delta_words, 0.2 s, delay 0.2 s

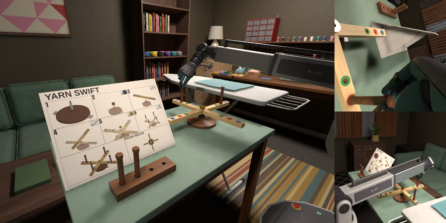R 94 217 1005, -37 90 22, -48 2 -88, 15, tips 15 32 122, 24 61 123, 7 63 123, -8 30 71, -17 29 63. Base. Camera 400, 0 36 93, 100 0 0

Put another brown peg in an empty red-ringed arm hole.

R left 1 down 3 close 15t500502499i500499500m500499499r500500499l501501501 B500500500
